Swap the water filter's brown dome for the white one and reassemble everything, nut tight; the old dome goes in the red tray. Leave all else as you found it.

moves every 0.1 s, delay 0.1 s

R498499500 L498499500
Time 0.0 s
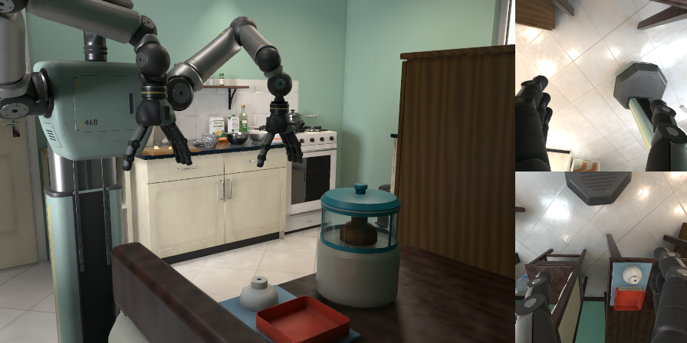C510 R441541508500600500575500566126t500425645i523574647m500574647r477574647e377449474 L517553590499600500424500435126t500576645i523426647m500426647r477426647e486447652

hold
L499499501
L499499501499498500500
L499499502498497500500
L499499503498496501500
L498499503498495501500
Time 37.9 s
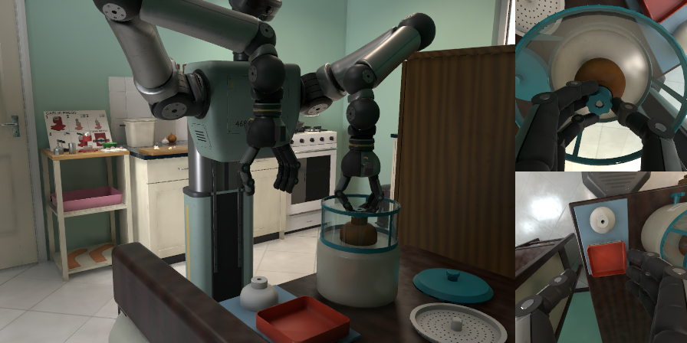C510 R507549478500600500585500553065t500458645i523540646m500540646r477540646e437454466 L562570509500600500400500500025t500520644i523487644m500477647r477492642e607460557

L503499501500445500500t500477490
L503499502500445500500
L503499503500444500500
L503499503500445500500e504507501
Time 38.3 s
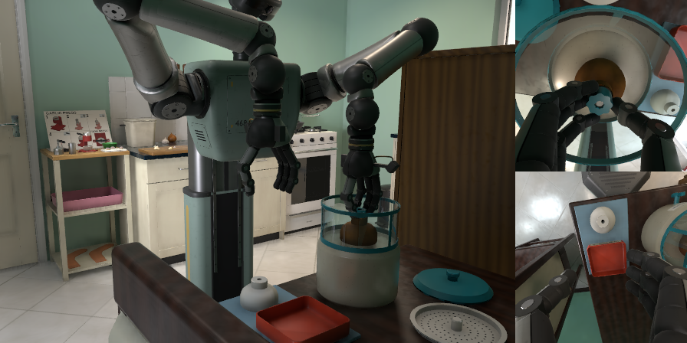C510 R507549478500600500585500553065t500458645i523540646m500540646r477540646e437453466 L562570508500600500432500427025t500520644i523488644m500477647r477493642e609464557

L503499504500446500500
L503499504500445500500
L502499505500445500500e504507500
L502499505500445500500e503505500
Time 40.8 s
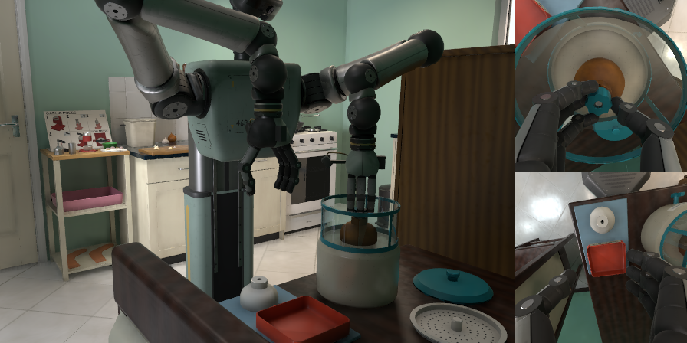C510 R507549478500600500585500553065t500458645i523540646m500540646r477540646e437453466 L563570509501600500521500598028t500520644i523487645m500474647r477491643e612470557

L499500500500507500500t500501499m500500499r500498500
L499499500500518500500i500498500m500499500
L499499501500531500500t500505500i500494500m500495500r500493501
L499499501500544500500t500510500i500488501m500493499r500483502e496493500
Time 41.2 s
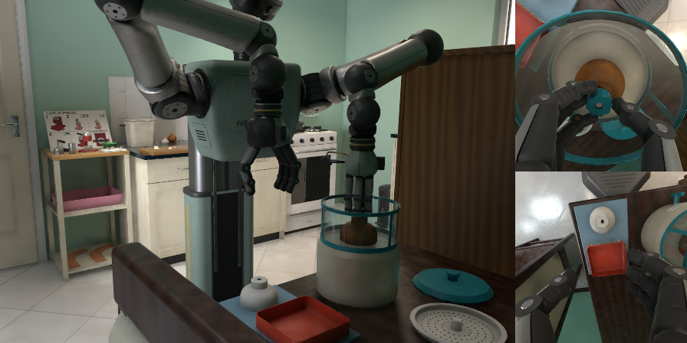C510 R507549478500600500585500553065t500458645i523540646m500540646r477540646e437453466 L563570509500600500540500592031t500522644i523486644m500473647r477490643e612470557

L500499501500551500500t500511501i500488502m500495500r500483503
L500499501501553500500t500506501i500491502m500498500
L500499501501554500500t500501500i500495501m500501500e495493498
L500500501500554499500t500499500i500497500m500502500
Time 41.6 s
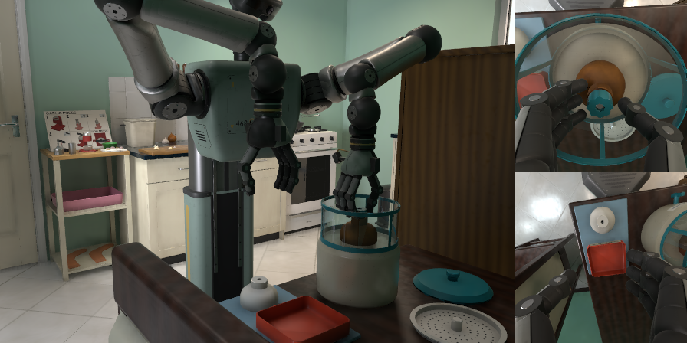C510 R507549478500600500585500553065t500458645i523540646m500540646r477540646e437454466 L563570509500600500592500539046t500531645i523474646m500468647r477473646e611467557

L499500501500555500500i500498500m500503500
L499499501500555500500e495492500
L500499501500554500500
L500499501500554500500
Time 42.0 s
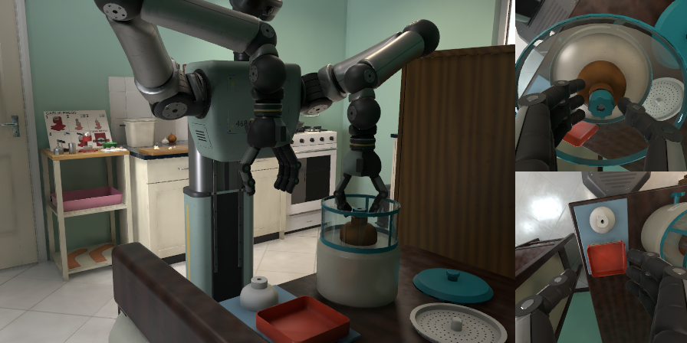C510 R507549478500600500585500553065t500458645i523540646m500540646r477540646e437454466 L563570509500600500591500458042t500531645i523471646m500471647r477472646e609464557

L500499501500554500500e495492499
L500499501500554499500
L499499501500554499500
L499500501500555500500e494493499
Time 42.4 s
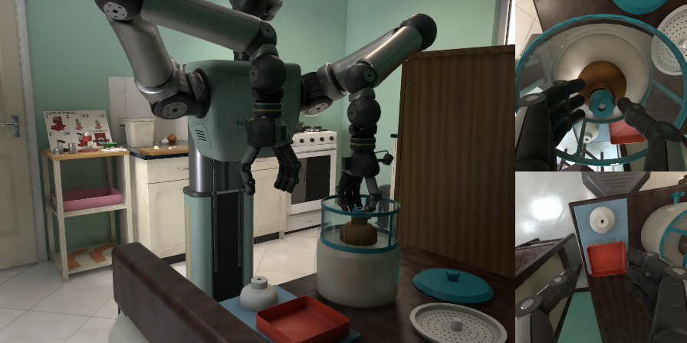C510 R507549478500600500585500553065t500458645i523540646m500540646r477540646e437453466 L563570509501600500531500405042t500531645i523471646m500471647r477472646e607460557

L500500501500555500500
L500499501500554500500
L499499501500554500500e494493499
L500499501500554500500
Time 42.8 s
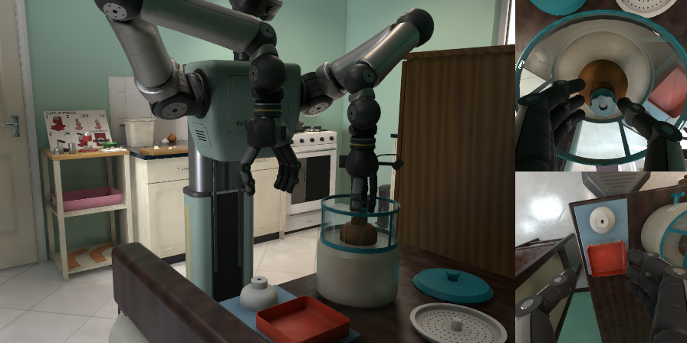C510 R507549478500600500585500553065t500458645i523540646m500540646r477540646e437453466 L563570509500600500451500413042t500531645i523471646m500471647r477472646e605457557

L500499501500554499500
L499499501500554499500e499500499
L499499501501554500500
L500500501501554500500
